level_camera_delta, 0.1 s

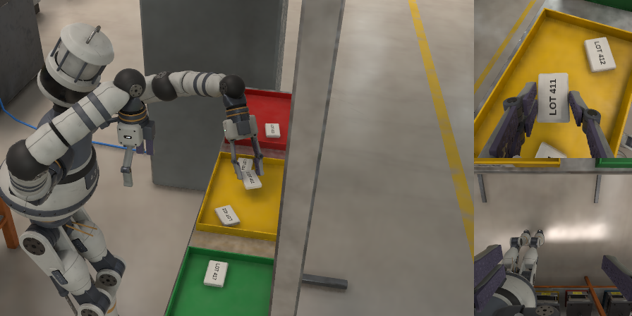R -212 810 1058, 0 100 0, -16 0 -99, 120. L 65 903 1185, 22 82 -53, -96 8 -28, 44. Camera 1972, 2 59 81, 100 -4 0

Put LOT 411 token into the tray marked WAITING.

R500500500 L500494507500500500490
